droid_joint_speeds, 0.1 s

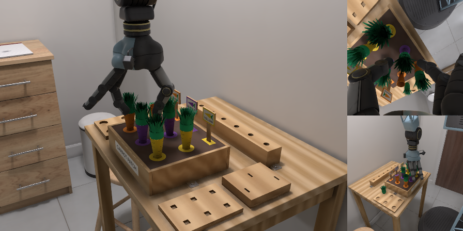R joints -61 64 -24 136 -53 -28 -53, 365 216 160, 0 0 -100, -88 47 0, 57, tips 0 -41 176, 30 123 159, 0 39 178, -30 124 157. Torso joints 813. Camera 217 -503 472, 28 87 -42, 95 -31 0

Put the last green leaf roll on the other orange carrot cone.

[0.04, -0.18, 0.00, 0.07, -0.12, 0.10, 0.05, 0.59, 0.000, 0.000, 0.000, 0.000, 0.000, 0.000, 0.000, 0.017, 0.000, 0.000, 0.000, 0.000, 0.001]
